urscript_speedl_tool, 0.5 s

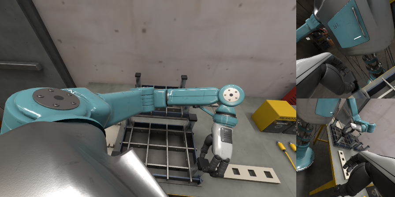R 522 386 -62, 0 100 0, -63 0 78, 52, tips 15 13 124, 21 80 125, 4 80 125. L 184 427 144, -22 96 -18, 7 20 98, 30, tips 15 -23 124, 21 -68 126, 4 -69 125. Base. Head 51 44. Camera 611, 0 70 72, 100 0 0

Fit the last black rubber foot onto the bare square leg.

speedl(in_tool([0.000, 0.000, 0.000, 0.00, 0.00, 0.00]), a=5) # right
rq_move(118) # right
set_thumb([0.000, 0.000, 0.000]) # right
set_index([0.000, 0.000, 0.000]) # right
set_middle([0.000, 0.000, 0.000]) # right
speedl(in_tool([-0.014, 0.012, 0.022, -0.06, -0.05, 0.00]), a=5) # left
rq_move(214) # left
set_thumb([0.000, 0.000, 0.000]) # left
set_index([0.000, 0.000, 0.000]) # left
set_middle([0.000, 0.000, 0.000]) # left
set_base([0.000, 0.000, 0.000])
set_head([0.00, 0.00])
